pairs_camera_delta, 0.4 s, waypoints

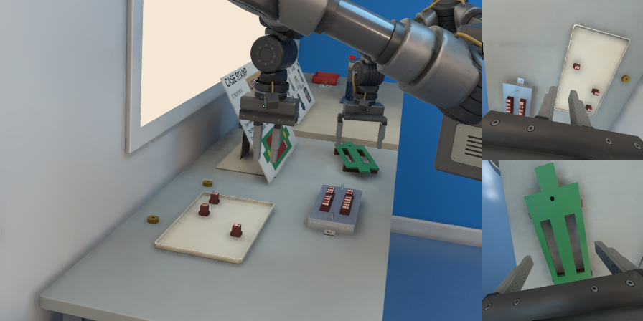R 347 -51 1830, -7 95 31, -100 -6 -3, 110. L 49 -11 1263, -7 95 32, -96 -15 22, 23. Camera 561, 7 -95 -31

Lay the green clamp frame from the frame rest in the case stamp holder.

R: position x=-4 y=+8 z=+10 rotation rx=+0.3 ry=+0.0 rz=+0.2 | L: position x=+0 y=+0 z=-1
